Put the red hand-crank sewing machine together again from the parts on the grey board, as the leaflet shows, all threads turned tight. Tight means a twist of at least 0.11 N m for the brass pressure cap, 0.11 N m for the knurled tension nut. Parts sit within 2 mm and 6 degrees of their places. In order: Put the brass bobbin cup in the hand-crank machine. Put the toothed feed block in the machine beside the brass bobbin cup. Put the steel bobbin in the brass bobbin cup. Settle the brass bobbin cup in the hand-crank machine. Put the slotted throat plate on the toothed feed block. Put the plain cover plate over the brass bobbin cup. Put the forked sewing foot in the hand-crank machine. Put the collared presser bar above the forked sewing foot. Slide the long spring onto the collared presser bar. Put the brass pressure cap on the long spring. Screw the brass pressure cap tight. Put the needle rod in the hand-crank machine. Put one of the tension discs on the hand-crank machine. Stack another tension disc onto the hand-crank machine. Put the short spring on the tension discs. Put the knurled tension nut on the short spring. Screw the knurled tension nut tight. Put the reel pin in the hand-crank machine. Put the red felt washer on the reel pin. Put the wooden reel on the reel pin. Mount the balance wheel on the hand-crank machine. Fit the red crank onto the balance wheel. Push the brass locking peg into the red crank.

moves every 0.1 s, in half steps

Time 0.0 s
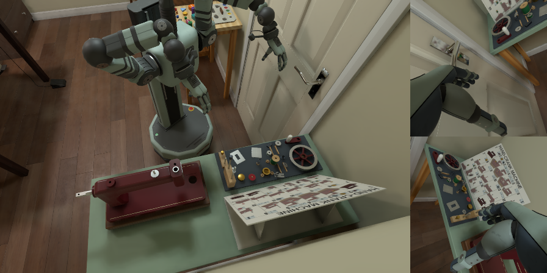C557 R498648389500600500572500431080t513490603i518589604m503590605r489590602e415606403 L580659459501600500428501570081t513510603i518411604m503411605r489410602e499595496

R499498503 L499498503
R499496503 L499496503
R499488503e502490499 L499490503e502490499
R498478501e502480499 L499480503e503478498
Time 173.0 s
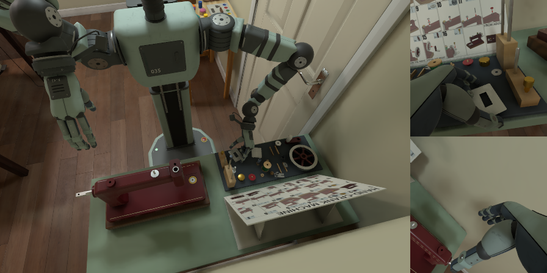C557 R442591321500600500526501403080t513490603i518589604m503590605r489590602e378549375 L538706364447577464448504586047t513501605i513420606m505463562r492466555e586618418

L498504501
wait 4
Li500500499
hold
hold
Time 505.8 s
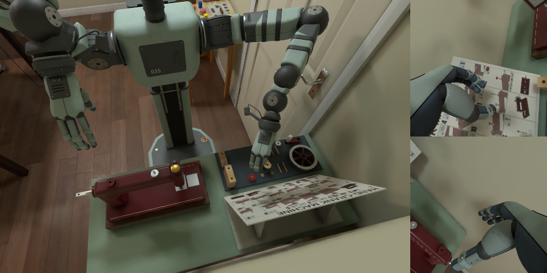C557 R442591321500600500526500403080t513490603i518589604m503590605r489590602e378549375 L549656332509597477539517590032t513483604i520438605m505438605r492466556e586589421

L582572566513480508500e520570570
L574570571513480508500e513562573
L562566572514482507500e506550566
L552562571513484506500
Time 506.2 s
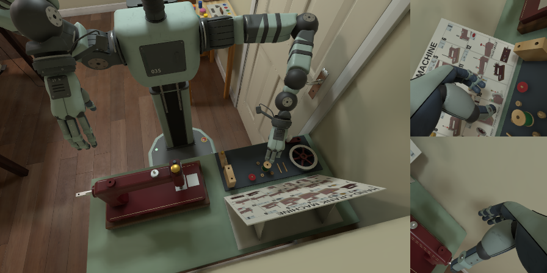C557 R442591321500600500526500403080t513490603i518589604m503590605r489590602e378549375 L565672347505599489525510596032t513483604i520438605m505438605r492466556e589604438

L544556569511486505500
L533548564511486505500
L527540559511488505500
L519532550508492504500
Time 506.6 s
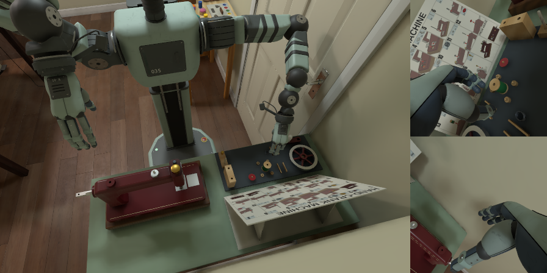C557 R442591321500600500526501403080t513490603i518589604m503590605r489590602e378549375 L572683361502600497515503599032t513483604i520438605m505438605r492466556e587612451

L513522537506494501500
L508514526504496499500
L502506513503498501500
hold
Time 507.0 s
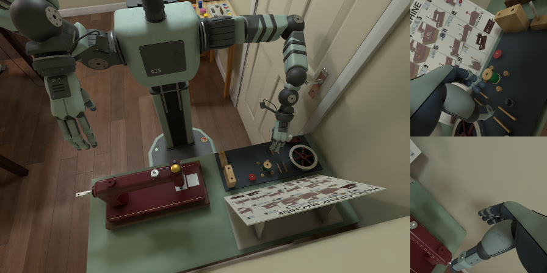C557 R442591321500600500526501403080t513490603i518589604m503590605r489590602e379549375 L574686366501600499513501599032t513483604i520438605m505438605r492466556e585614455

L498498501
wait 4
L496498501
L493498500
hold
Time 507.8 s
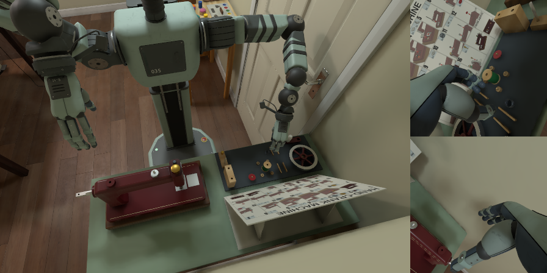C557 R442591321500600500526501403080t513490603i518589604m503590605r489590602e378549375 L573686366501600499513501599032t513483604i520438605m505438605r492466556e586614455

hold
L499514503
L499530503
L498540501
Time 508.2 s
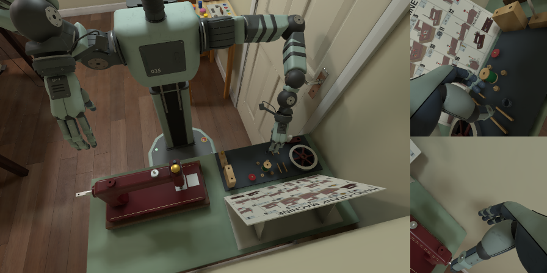C557 R442591321500600500526500403080t513490603i518589604m503590605r489590602e378549375 L573689366501600499513500599032t513483604i520438605m505438605r492466556e586614454

L498542501
L498536501497498499500
L497528502
L499514503
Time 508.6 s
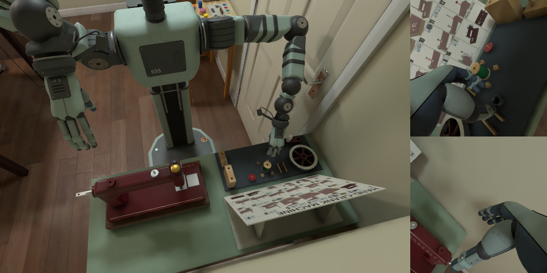C557 R442591321500600500526501403080t513490603i518589604m503590605r489590602e378549375 L573698366501600499512501599032t513483604i520438605m505438605r492466556e587612450

L499502503500500500500
L497498502
hold
L497500499
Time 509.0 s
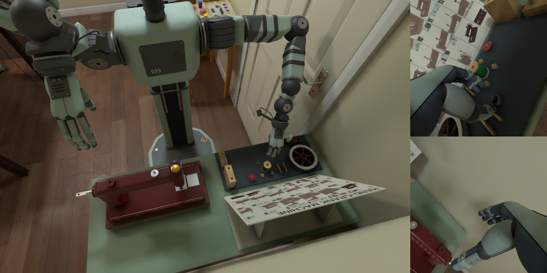C557 R442591321500600500526500403080t513490603i518589604m503590605r489590602e378549375 L573698366501600499512501599032t513483604i520438605m505438605r492466556e587612449

L496508501503500501500
L495518503
L497522502
L497522502
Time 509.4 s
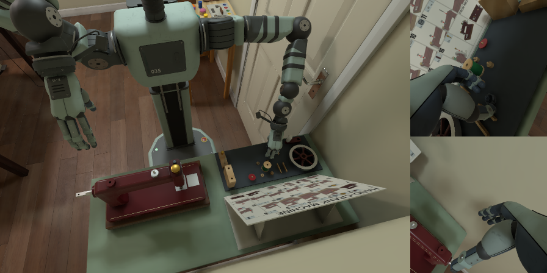C557 R442591321500600500526501403080t513490603i518589604m503590605r489590602e378549375 L573703366501600500512500599032t513483604i520438605m505438605r492466556e588611446

L497518502
L497514502
hold
hold
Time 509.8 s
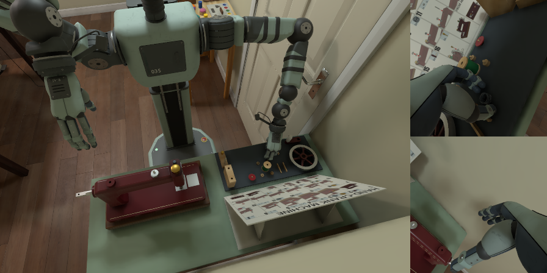C557 R442591321500600500526501403080t513490603i518589604m503590605r489590602e378549375 L573705366501600500512500599032t513483604i520438605m505438605r492466556e588610442

hold
Lt500497500i500503500m500503500
Lt500495500i500505500m500505500
hold
Lt500496500i500505500m500505500
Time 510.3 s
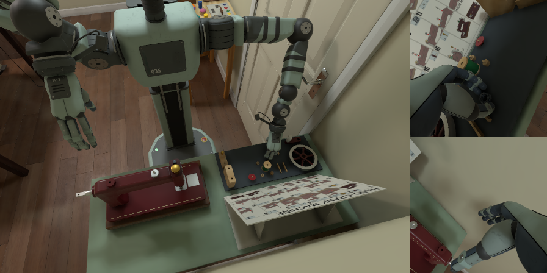C557 R442591321500600500526501403080t513490603i518589604m503590605r489590602e378549375 L573705366501600500512500599024t513478604i520443605m505442605r492466556e588610442

Lt500496500i500505500m500505500
Lt500496500i500505500m500505500
Lt500496500i500505500m500505500
Lt500496500i500505500m500505500
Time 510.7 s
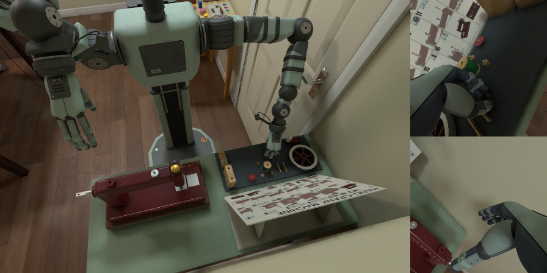C557 R442591321500600500526501403080t513490603i518589604m503590605r489590602e378549375 L573705366501600500512500599014t513475605i520448605m505448605r492466556e588610442

Lt500496500i500505500m500505500
Lt500501500i500505500m500499500
Lt500495498i499501499m500502498r500500499
Lt500490497i499502499m500504498r500500497
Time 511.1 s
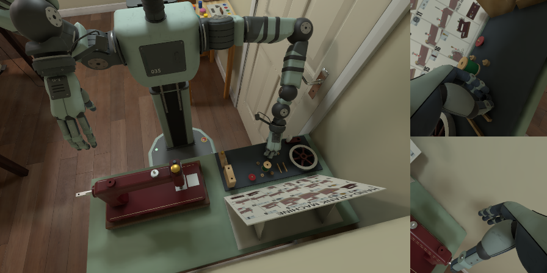C557 R442591321500600500526501403080t513490603i518589604m503590605r489590602e378549375 L573705366501600500512500599012t513474605i520451605m505448605r492466555e588610442

hold
Lt500494499m500504499
Lr500500498
Lr500500498
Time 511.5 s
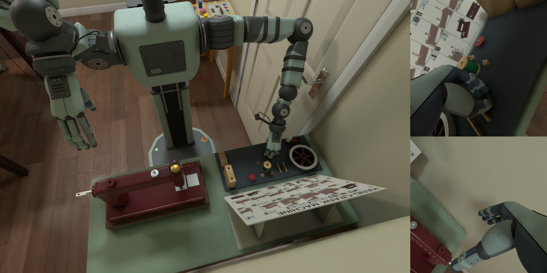C557 R442591321500600500526501403080t513490603i518589604m503590605r489590602e378549375 L573705366501600500512500599011t513473605i520451605m506448606r492466552e588610442

Lr500500498
L498494501
L496484501r500499498
L488472496
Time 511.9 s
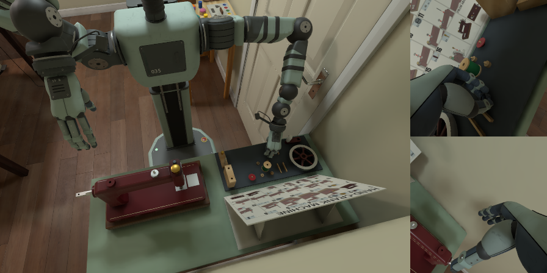C557 R442591321500600500526501403080t513490603i518589604m503590605r489590602e378549375 L572703366501600500512500599011t513474605i520451605m506448606r492465550e588610444

L477464491
L462458487502502499500
L448452479
L437446474500502500500
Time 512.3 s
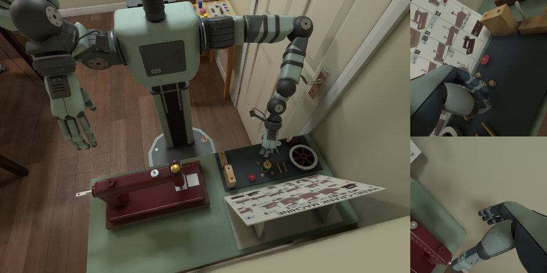C557 R442591321500600500526500403080t513490603i518589604m503590605r489590602e378549375 L563694362501600500513499599011t513474605i520451605m506448606r492465549e588609443

L430440470500504500500
L427436469500504500500t500493498e503470447
L425436471500504500500t500494498
L423440472500504500500i500501499
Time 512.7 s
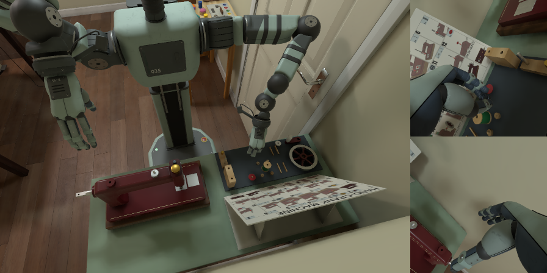C557 R442591321500600500526501403080t513490603i518589604m503590605r489590602e378549375 L547680355501600500516500599011t513473604i520451605m506448606r492465549e589603432

L423440467500506500500
L421440468501506502500
L421440468501504502500
L424442469500504500500
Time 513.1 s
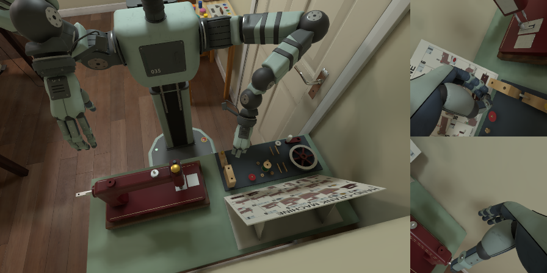C557 R442591321500600500526501403080t513490603i518589604m503590605r489590602e378549375 L530667347501600501520499598011t513473604i520451605m506448606r492465549e584589414

L421440468498506501500t500495499e452442424
L421442468498506501500e445446431
L423442467500504500500e439444437
L421444468500504500500e433448443
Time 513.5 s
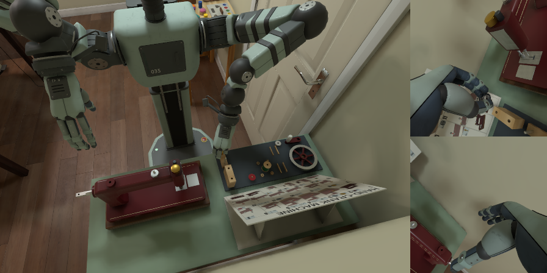C557 R442591321500600500526501403080t513490603i518589604m503590605r489590602e378549375 L513654339501600500523500597011t513473604i520451605m506448606r492465549e571576398

L421446468500504500500e433452451
L420448467500504500500e430458456
L419450465498504501500e427464459
L417458466e426472461
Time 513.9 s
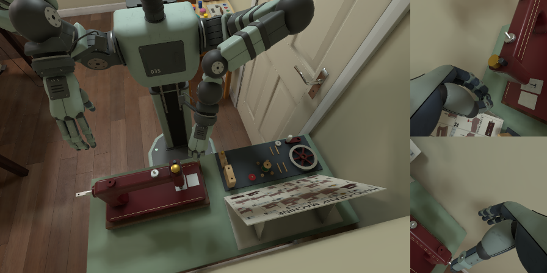C557 R442591321500600500526501403080t513490603i518589604m503590605r489590602e378549375 L495643331501600500526500597011t513473604i520451605m506448606r492465549e556566388

L413464464498502501500e422480458
L412476462500502500500e419490458
L412490462
L419504465
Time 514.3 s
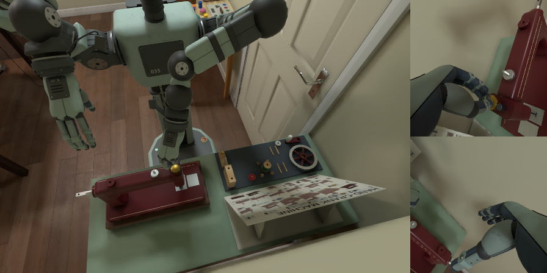C557 R442591320500600500526501403080t513490603i518589604m503590605r489590602e378549375 L475639322501600500527500596011t513473604i520451605m506448606r492465549e538563379

L431512472
L445516479
L461516485
L477510491
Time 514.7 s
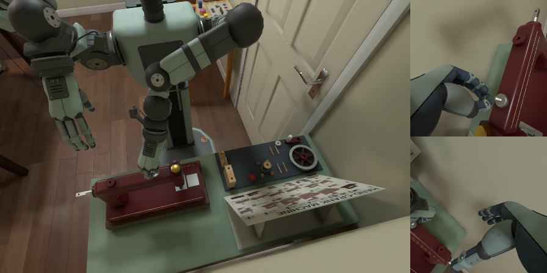C557 R442591320500600501526501403080t513490603i518589604m503590605r489590602e378549375 L464643317501600500527500596011t513473604i520451605m506448606r492465549e524565374

L492504498
hold
hold
hold
hold
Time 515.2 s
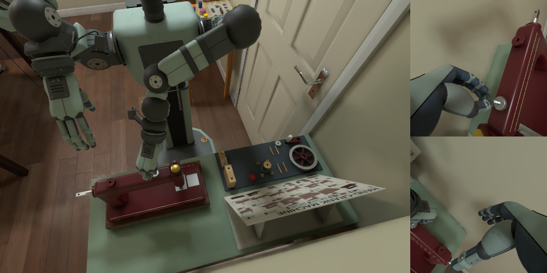C557 R442591321500600500526501403080t513490603i518589604m503590605r489590602e378549375 L463643317501600500527500596011t513473604i520451605m506448606r492465549e523566373

L502498503
L505498504
hold
hold
Lm499505497
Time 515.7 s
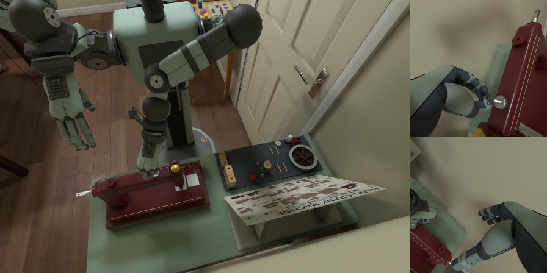C557 R442591321500600501526501403080t513490603i518589604m503590605r489590602e378549375 L464643317501600500527500596011t513473604i520451605m506448606r492465549e523566373

hold
hold
L501500504499500498500
L500502507497500495500
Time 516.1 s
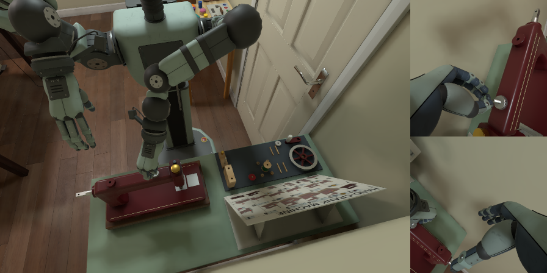C557 R442591320500600501526501403080t513490603i518589604m503590605r489590602e378549375 L463643317501600499527500596011t513474605i520451605m505449604r492465549e523566373

L498502508496500493500t499494498i500500501m500504499
L497500507497500492500
L499502506497500492500
L499502506497500495500
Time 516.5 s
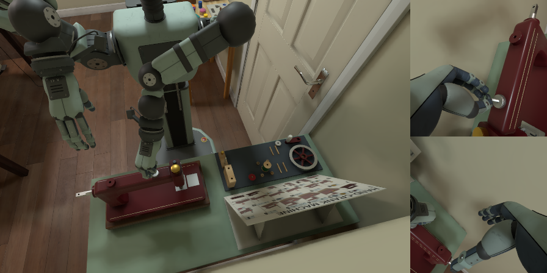C557 R442591321500600500526501403080t513490603i518589604m503590605r489590602e378549375 L463644318507600497527501596011t513473604i520450606m505448605r492465549e519565373

Li500502499
hold
hold
L502498503
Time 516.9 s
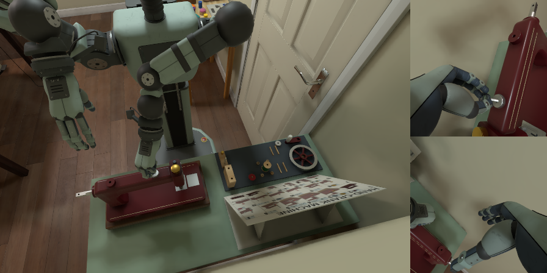C557 R442591320500600501526501403080t513490603i518589604m503590605r489590602e378549375 L463644318508600496527502596011t513473604i520451605m505448605r492465549e519565373

Lr500499499
L502498503499500503500
L502500503501500504500
L502500503501500504500
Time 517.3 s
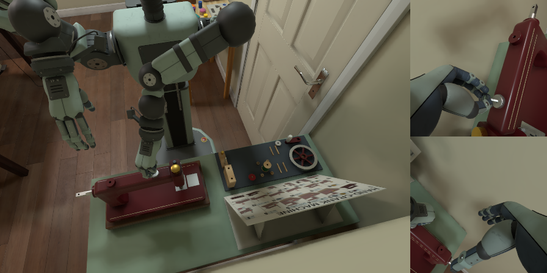C557 R442591321500600501526501403080t513490603i518589604m503590605r489590602e378549375 L463644318506600496527502596011t513473604i520451605m505448605r492464548e520565373

L502500503501500504500
L502500503501500504500
L502500503501500504500
L502500503501500504500
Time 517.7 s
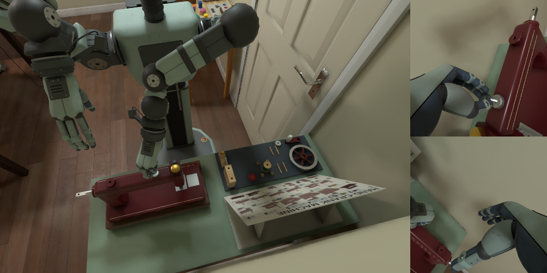C557 R442591321500600501526501403080t513490603i518589604m503590605r489590602e378549375 L463644319503600497527502596011t513473604i520451605m505448605r492464548e522565373

L502498503501500504500
L502498503501500504500
hold
L502500503499500503500
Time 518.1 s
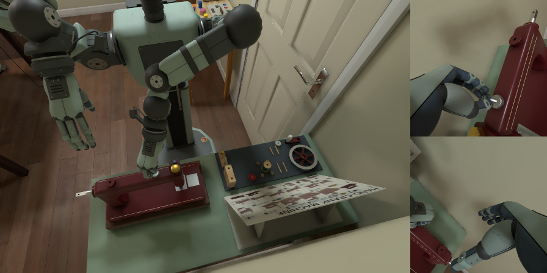C557 R442591321500600501526501403080t513490603i518589604m503590605r489590602e378549375 L463644319500600497527503596011t513473604i520451605m505448605r492464548e523566373

L502500503501500504500
L502500503501500504500
L502498503501500504500
L502500503501500504500
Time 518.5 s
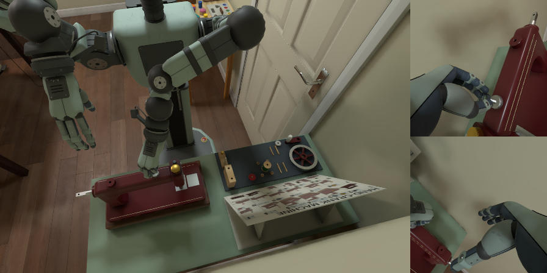C557 R442591320500600501526501403080t513490603i518589604m503590605r489590602e378549375 L463644319497600498527503596011t513473604i520451605m505448605r492464548e525567373

L502502503499500503500
L502504503
hold
L502502503
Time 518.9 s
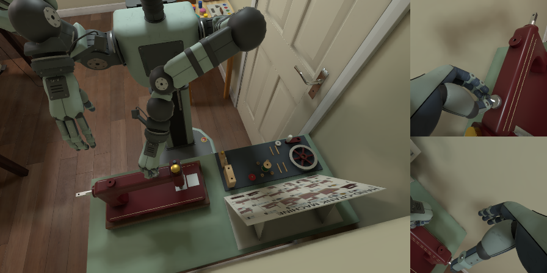C557 R442591320500600501526501403080t513490603i518589604m503590605r489590602e378549375 L463645319496600498527503596011t513473604i520451605m505448605r492464548e526567373

L502504503
L501506502
L501506502e506512494
L501508502
